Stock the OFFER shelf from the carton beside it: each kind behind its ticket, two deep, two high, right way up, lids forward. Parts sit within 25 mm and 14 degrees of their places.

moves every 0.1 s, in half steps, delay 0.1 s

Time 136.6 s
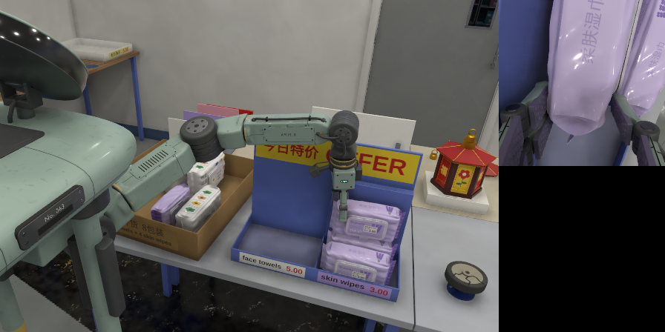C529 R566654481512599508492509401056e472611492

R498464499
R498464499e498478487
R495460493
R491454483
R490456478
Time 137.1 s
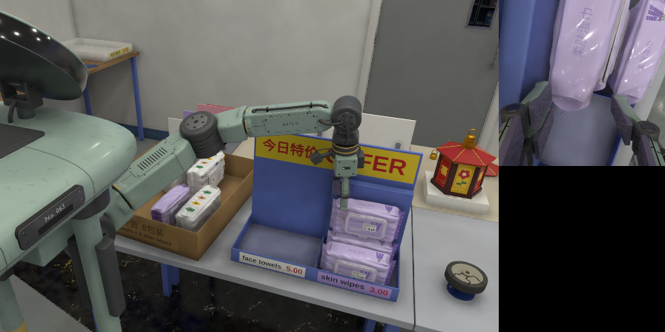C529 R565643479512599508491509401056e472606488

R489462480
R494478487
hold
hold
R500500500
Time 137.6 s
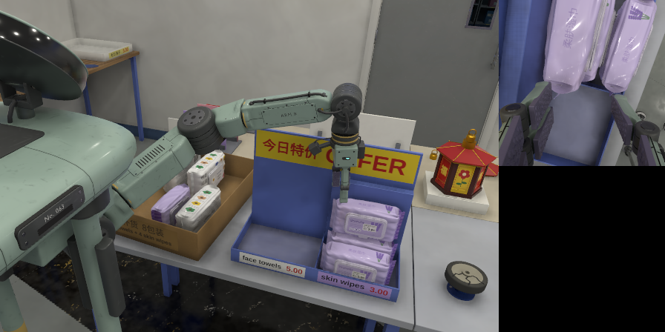C529 R563637476512599508492509401056e471604487

hold
hold
hold
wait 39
R477502503500510500531
R450504506499522502500
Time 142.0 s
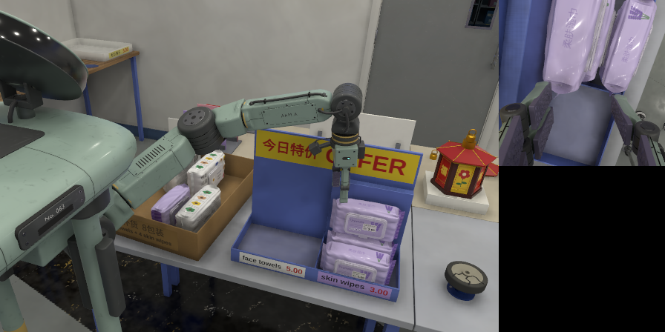C529 R562637476512599508489510401056e470603489

R420508511498536503500e428496565
R398512513497546505500e411498574
R384512514497554505500e402506575
R375514516499558506500e400514569
R375514516499558509500e402520559
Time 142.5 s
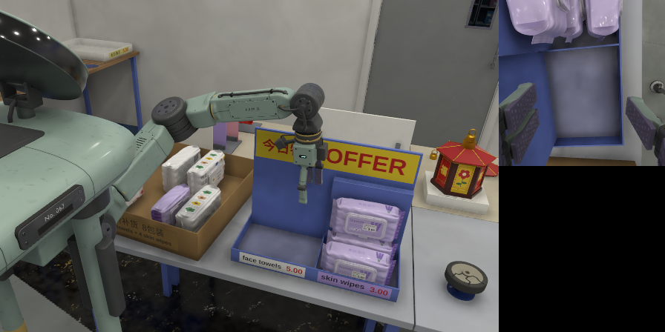C529 R536640479511599503450508414087e447604507

R372514518499558509500e400526553
R377514521499560509500e404532546
R374516531502562508500e403538541
R383516543502562508500e401532531
R385516559502566508500e390520520
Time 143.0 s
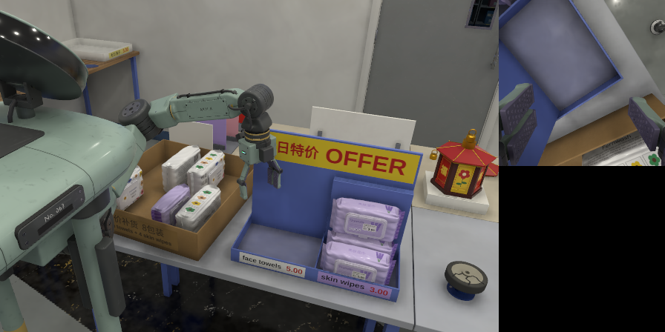C529 R500644488506600500409505458087e420612519

R398514573504566509500e388504507
R408516583505566507500e390494494
R420516599506566506500e399498491
R431514603504562505500e416496486
R444512602504556505500e437504489
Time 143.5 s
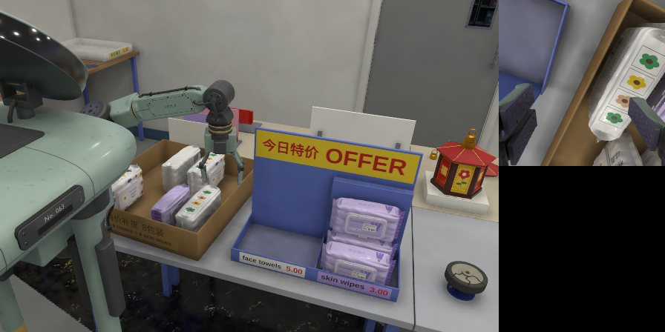C529 R480648510502600502401502510087e393613518

R455512594505548503500e450504490
R466510575506538501500e463496488
R479506548504524500500e477494492
R491502525503512499500
R497500510502504501500
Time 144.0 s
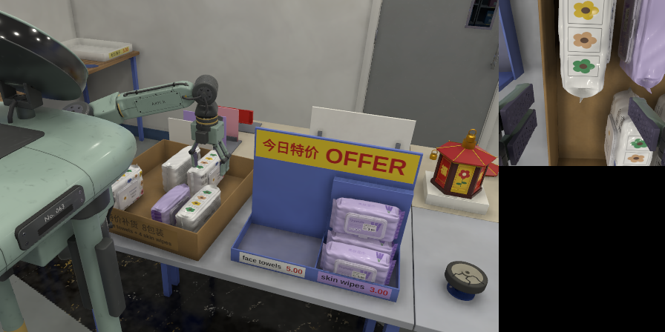C529 R473650527502600504408501539087e384613516

hold
R501500498
hold
hold
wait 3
R500524500
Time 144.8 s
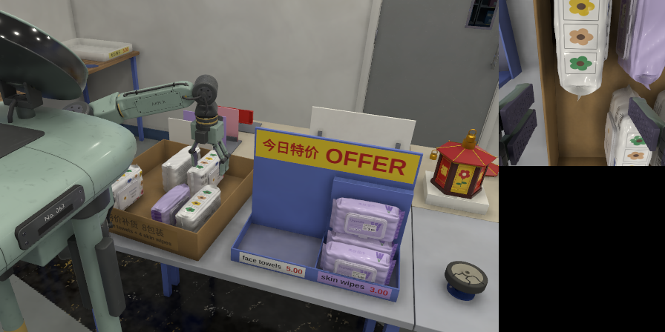C529 R473650527502600505408500539087e385613516

R501550498
R501574498e489534507
R499584497e487536506
R498580499e487536506
R497570501e490534506
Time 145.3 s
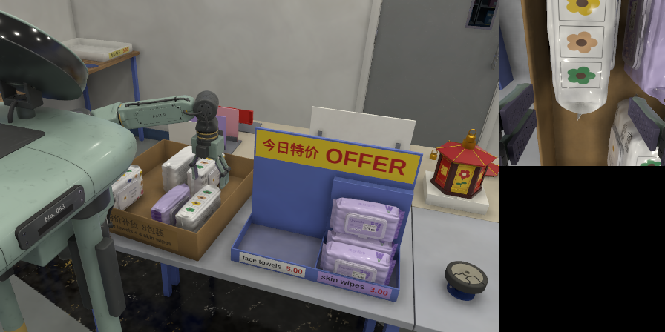C529 R472668526502600505408500539087e382622518

R497562501e491532504
R497558501500500500460e491532504
R497554501500500500460e494528503
R496544502500500500460e490520501
R499524502501500498460
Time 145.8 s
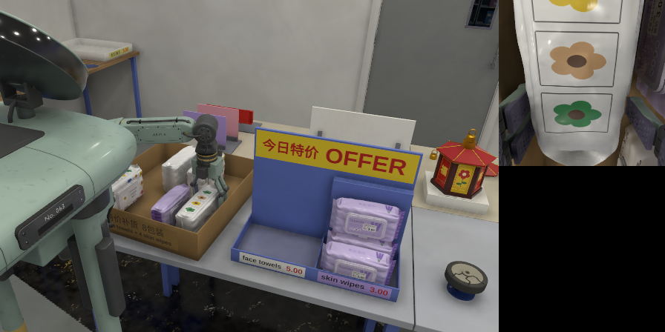C529 R472683526502600505408500539072e381629519

R500508500500500500464
hold
hold
hold
R497502501
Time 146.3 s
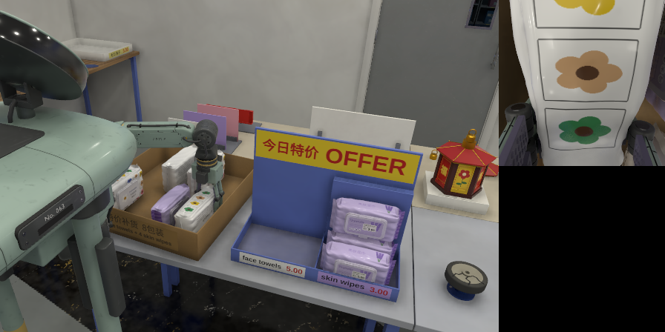C529 R472684526502600505408500539046e381629519

hold
hold
R499484502495500504500
R499462502490498510500
R499432502491496511500
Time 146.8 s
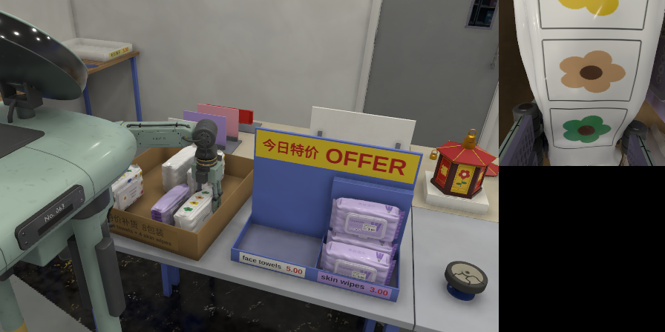C529 R472680527499600501407499538042e382628519

R501406498493498508500e525448496
R501384498495498504500e519436490
R505378496497492501500e521434487
R518400485499472502500e528442488
R533432475499452502500e536448490
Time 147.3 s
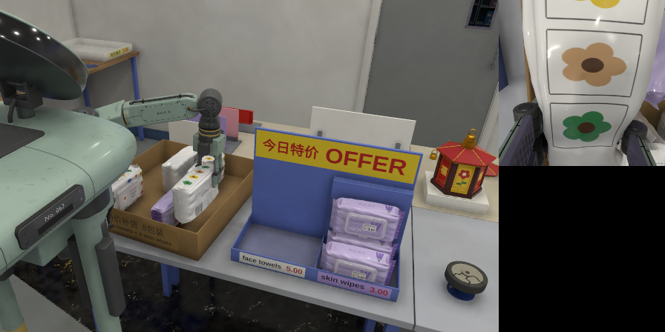C529 R473653525496600498404497529042e388613517

R543466465499438502500e537456491
R545494459500432500500e532466493
R547510451498430499500e531476495
R546510448498430499500e534498506
R547512442498430499500e537506508
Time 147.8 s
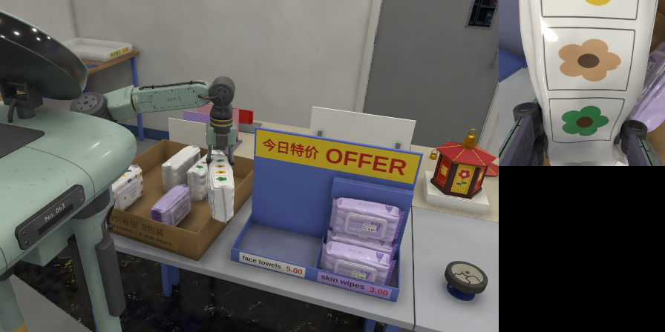C529 R484650515497600496403496475042e398605516

R549512438498430499500e542512511
R553512431498428499500e547506506
R555512428498430499500e553510508
R558518427498432499500e558508503
R558528427499434497500e563520506
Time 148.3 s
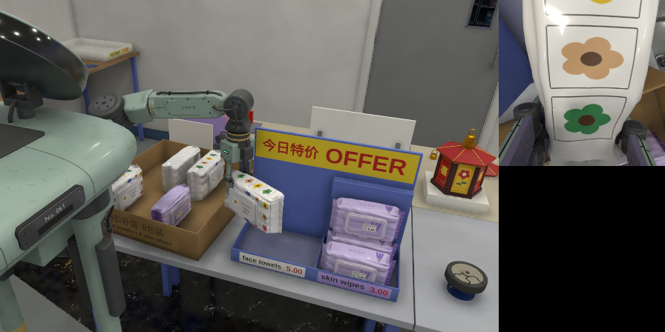C529 R497654498500600495437496423042e412607517

R552544438499444497500e554522506
R542560451499456497500e544520504
R524576475498476499500e524524507
R508582493e507532511
R500578500499498497500e497536512
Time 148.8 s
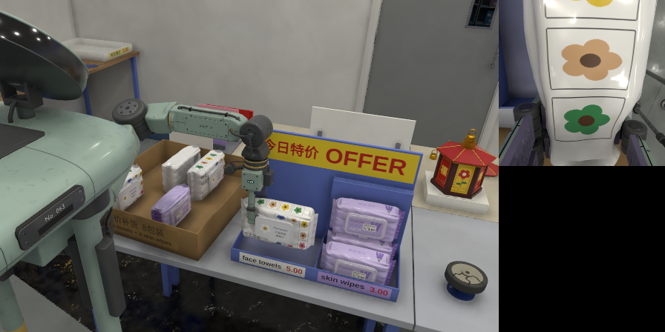C529 R508671486501600495470496405041e422613519

R498566499e497530510
R497546494e499522506
R494528490500500500528e500512504
R496514491e499504502
hold
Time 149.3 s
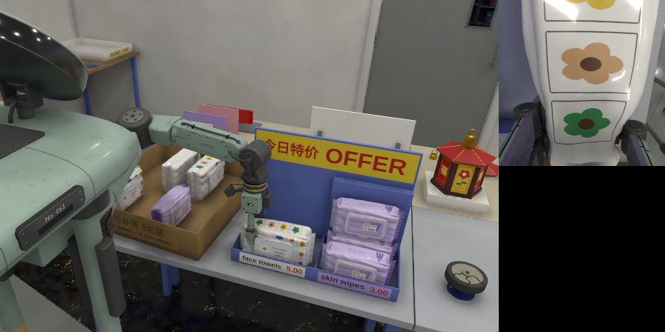C529 R507682484502600496470497405051e422618520

R500504500
hold
hold
hold
hold
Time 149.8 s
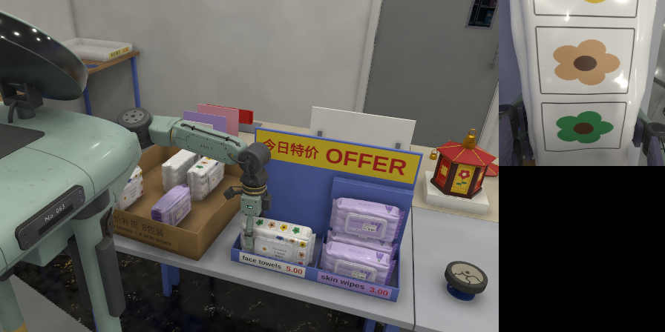C529 R507683484502600496470496405070e422618520

hold
hold
R500474500
R498448499
R498424496e492466491
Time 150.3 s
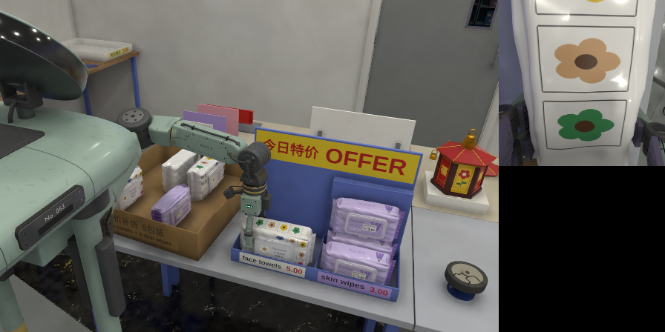C529 R507680484502600496470496405070e422616520

R493414496500498500518e490464490
R479406504500488500500e481482496
R462412522499474502500e463488500
R446440559501458503500e436484498
R438468591502446504500e417484496
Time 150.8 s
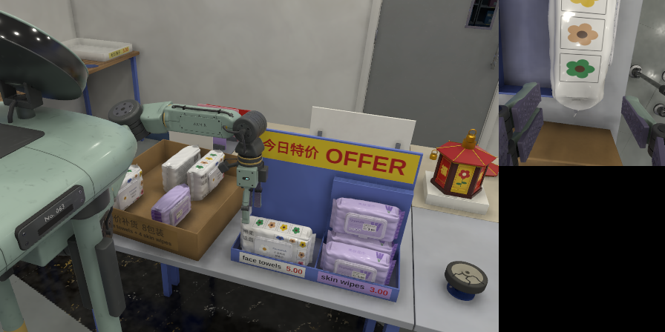C529 R501657487503600496482496402084e413610518

R433486609501440505500e413490494
R432490613500440504500e420492491
R433492612500440504500e429490487
R433492612501440505500e439490486
R432492613501440505500e446492485
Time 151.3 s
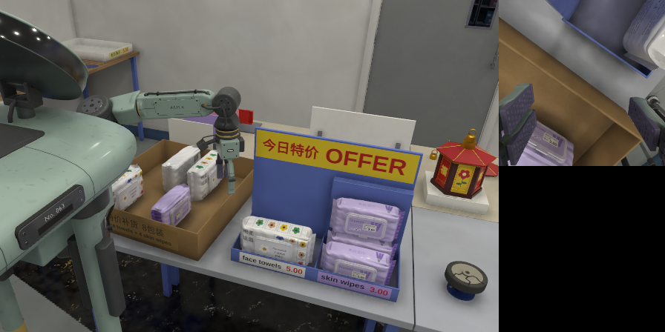C529 R482653518500600497540497409088e393608516

R435492613500440504500e457492487
R435492613500438504500e468492488
R435492608500442504500e477496492
R438492603500446504500e485498494
R446492594500450504500e494494494
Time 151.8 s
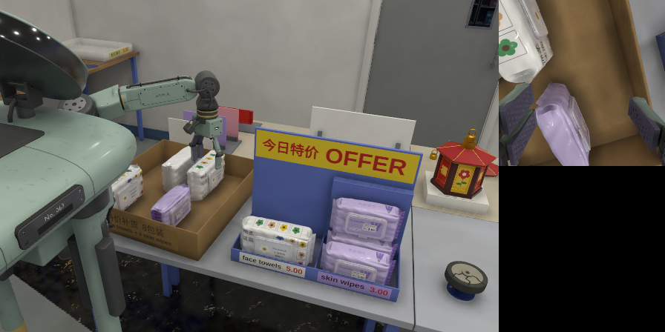C529 R467651544499600496578498438088e385607514

R459494571501460503500
R473496547501474503500
R486498524502488501500
R498500508502496501500
hold
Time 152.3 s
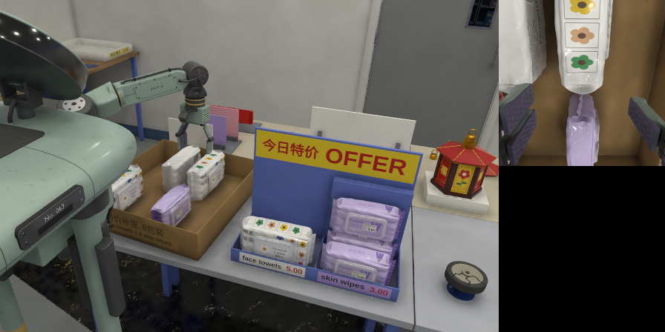C529 R459650558498600495592500461088e385606513

hold
hold
hold
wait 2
R502524501
R503552499
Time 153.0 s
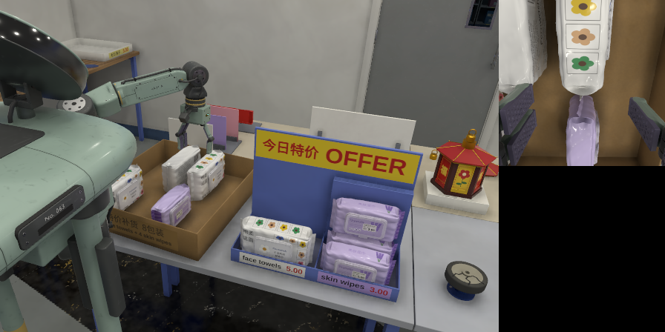C529 R459650558498600495592500461088e385607514

R503576499e488530509
R502584501e488532509
R502580501e490536510
R500572500e491532508
R500562500e493524505
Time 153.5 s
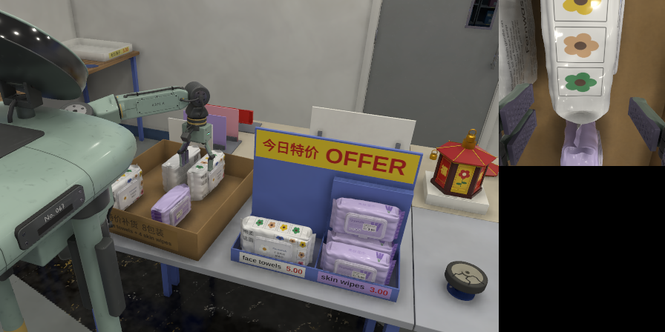C529 R460670558498600495592500461088e382616516

R500558500500500500460
R500552500500500500460
R500544500500500500460
R500526500500500500460
R500508500501500498461
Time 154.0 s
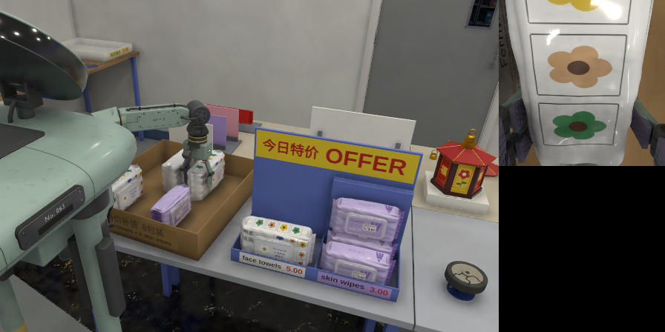C529 R460684558498600495592500461070e382622518

hold
hold
hold
hold
hold
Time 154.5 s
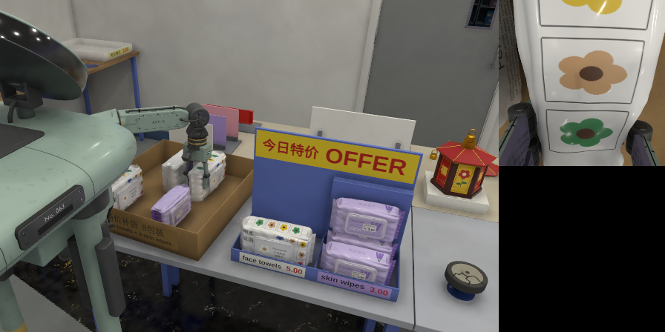C529 R459684558498600495592500461044e381622518

hold
hold
hold
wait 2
R500480500505498496500
R500454500510496490500
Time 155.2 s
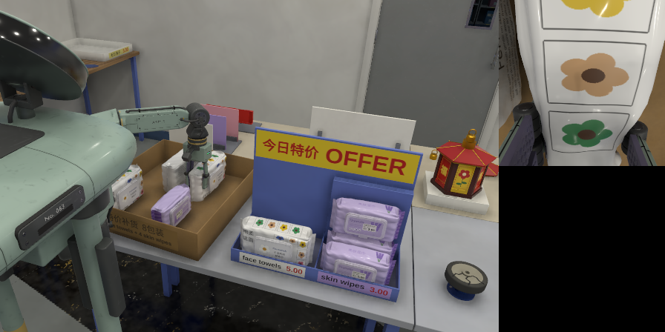C529 R460681558500600498592499462042e380621517

R500420500510496490500e479462481
R500394500507498492500e490450481
R500378496e504444481
R498378483503506499500e507444481
R497400450502518501500e495452476
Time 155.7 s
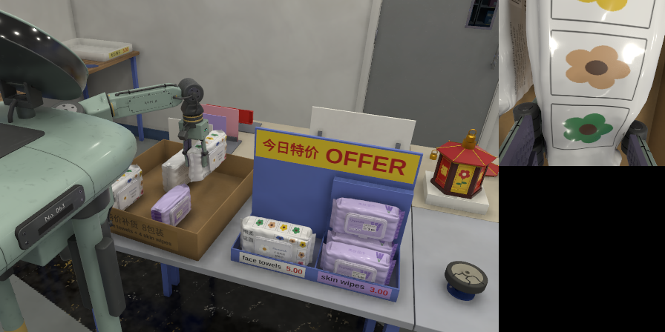C529 R459654555505600502592497460042e378609512

R498430416501530503500e480464475
R497462392502538504500e468478475
R497486385502542504500e468490479
R498498383501542503500e471496483
R501498383501544503500e477498487
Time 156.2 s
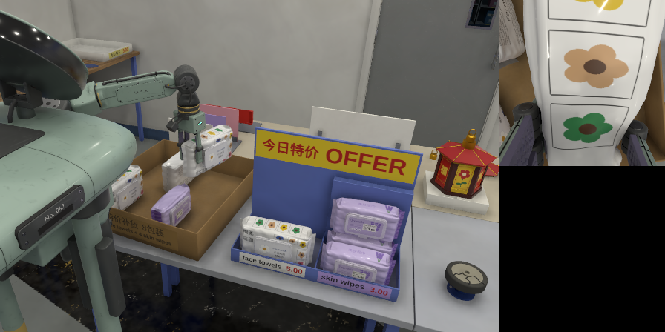C529 R459647530502600503575500434042e371603506

R501498385501542503500e484498491
R502500388501542503500e494500494
R512498391501546503500e506498501
R525498397503548502500e525496512
R550498413503552502500e555498529
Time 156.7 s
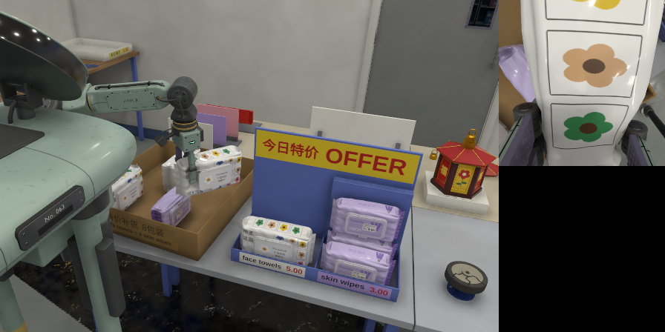C529 R461646502501600506543505410042e372602505

R573498433502556501500e591520550
R600498463503556499500e617524553
R618498492505552499500
R627498515505546499500
R633500530504544498500e618508515
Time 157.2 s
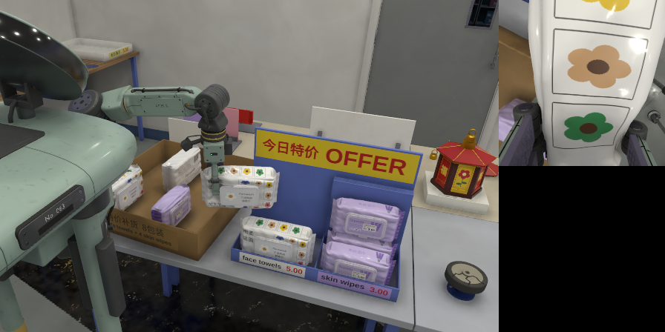C529 R487645494502600508497508400042e401604516

R629506537505540496500e606512508
R614514535505534496500e590518503
R584536530503524495500e563528506
R557558526502516497500e536534509
R527568518e511536513
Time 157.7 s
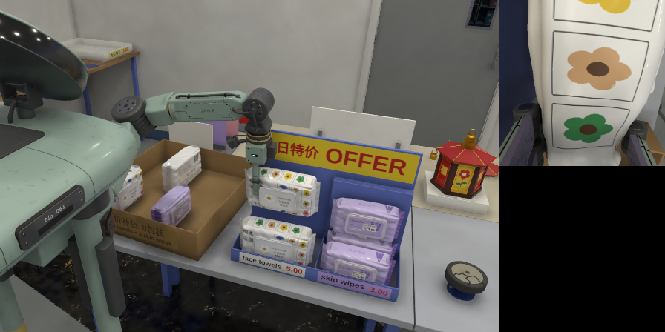C529 R513655502505599509470510405042e423610517

R508568509499502497500e496536514
R500568504497500498500e492536514
R499564502493498500500e493536512
R498562499493498500500e496536511
R498558499493500500500e497534510
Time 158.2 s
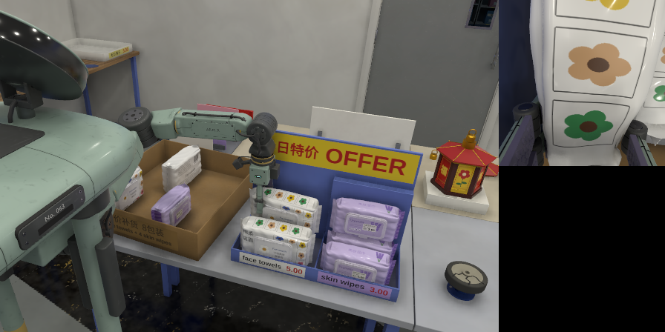C529 R514670502505600505470507405042e423619520

R498552496495500501500e498530508
R498546496495500501500e499526506
R499536497496500500500
R499528497497500498524
R498516499
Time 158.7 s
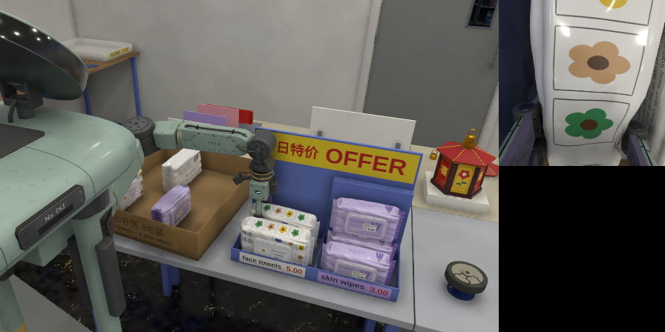C529 R513682501504600501470502405056e423626522

R500506500
R500502500
hold
hold
hold
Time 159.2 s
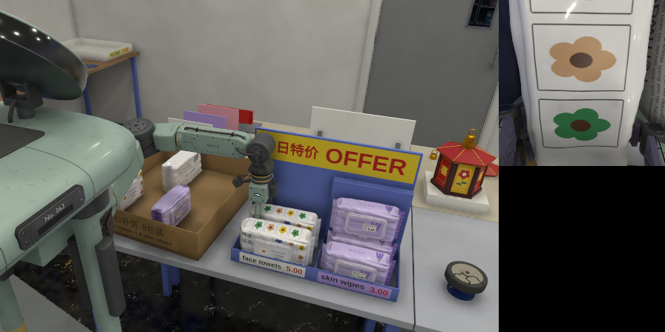C529 R513683502504600501470502405066e423627522

hold
hold
hold
hold
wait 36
R498478499
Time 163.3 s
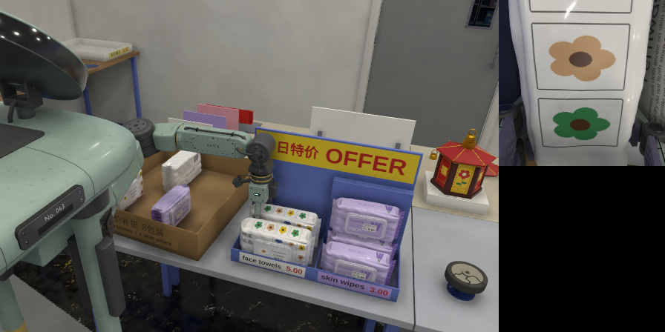C529 R513683502504600501470502405066e423627522

R498452499
R498430499e501462491
R493420496502500501513e500454488
R479410488502494504500e491450488
R459410483500482507500e480446486
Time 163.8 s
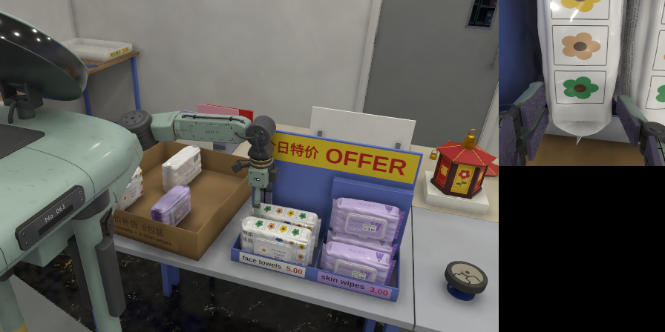C529 R511665500504600502471503404071e422617520

R426432492501464514500e459448488
R399462507502450520500e440456488
R383480518499440525500e425464489
R383488523495436525500e422472487
R383490527492436526500e418476485
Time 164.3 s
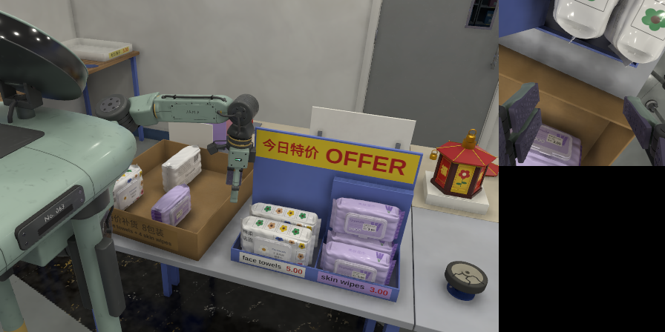C529 R486654502487599499516502401079e406606517

R386492526491438525500e419482484
R391492529489438524500e420488482
R393492538487434523500e422492478
R404494546485436522500e431496479
R413494556482438520500e441502482
